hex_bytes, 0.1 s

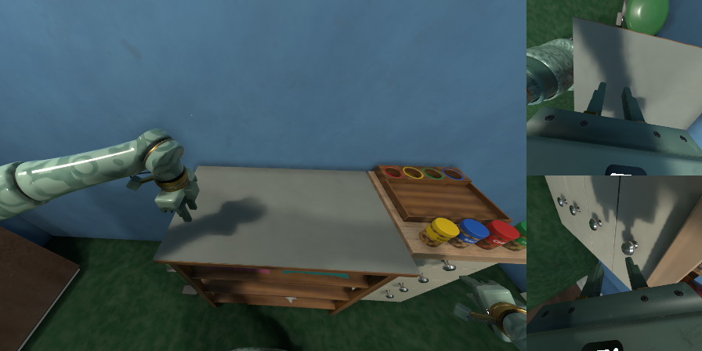R 603 593 139, 37 69 63, -25 -58 78, 40. L -209 422 286, 1 100 -1, 8 1 100, 30. Base. Camera 654, 0 70 72, 100 0 0

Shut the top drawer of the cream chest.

7D87F078C800800800A3B800800800800800800BB37FD8007FD
